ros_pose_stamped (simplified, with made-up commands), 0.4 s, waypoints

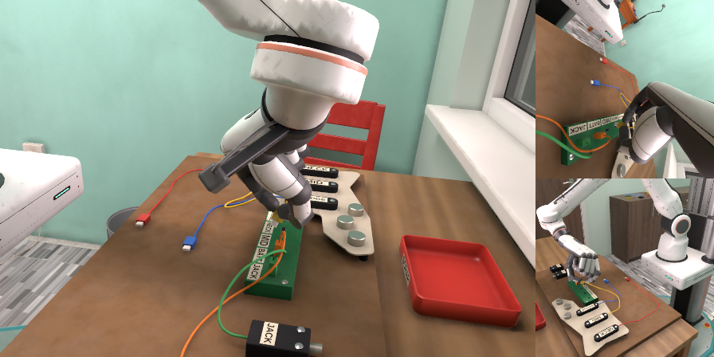R 578 7 833, 30 35 -89, -69 72 5, 0, tips 24 50 154, 26 79 157, 9 64 89, -15 60 80, -31 59 73. Base. Camera 621 -515 1106, -12 91 -40, 99 15 6
pose: {position: {x: 0.5778, y: 0.0068, z: 0.8328}, orientation: {x: -0.357, y: 0.903, z: 0.109, w: 0.212}}
gripper: {position: 0.0002}
thumb: {thumb_x: 0.0242, thumb_y: 0.0501, thumb_z: 0.1544}
index: {index_x: 0.0262, index_y: 0.0794, index_z: 0.1571}
middle: {middle_x: 0.0095, middle_y: 0.0637, middle_z: 0.0891}
ring: {ring_x: -0.0147, ring_y: 0.0605, ring_z: 0.0800}
little: {little_x: -0.0312, little_y: 0.0595, little_z: 0.0727}
base: {forward: 0.0000, left: 0.0000, turn_left: 0.000}

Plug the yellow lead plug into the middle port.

pose: {position: {x: 0.5760, y: 0.0044, z: 0.8377}, orientation: {x: -0.264, y: 0.902, z: 0.125, w: 0.318}}
gripper: {position: 0.0000}
thumb: {thumb_x: 0.0254, thumb_y: 0.0588, thumb_z: 0.1510}
index: {index_x: 0.0278, index_y: 0.0703, index_z: 0.1520}
middle: {middle_x: 0.0095, middle_y: 0.0633, middle_z: 0.0893}
ring: {ring_x: -0.0149, ring_y: 0.0606, ring_z: 0.0800}
little: {little_x: -0.0303, little_y: 0.0587, little_z: 0.0732}
base: {forward: -0.0002, left: 0.0000, turn_left: 0.000}
